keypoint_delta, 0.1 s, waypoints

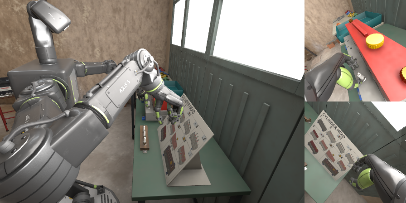R 59 267 451, 0 100 0, 94 0 34, 25, tips 15 27 124, 24 67 126, 6 67 125, -10 40 66, -21 39 60. L -22 478 1041, 26 97 2, 7 0 -100, 37, tips 13 -18 125, 24 -70 125, 7 -69 126, -10 -40 66, -21 -39 60. Base. Camera 1403, 1 40 92, 100 -3 0

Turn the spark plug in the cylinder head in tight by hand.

R501500500496501499504501502t500500500i500500500m500501500r500500500l500500500 L503499509496502508499501493t502492500i500499500m500499500r500500498l501500500 B500500500
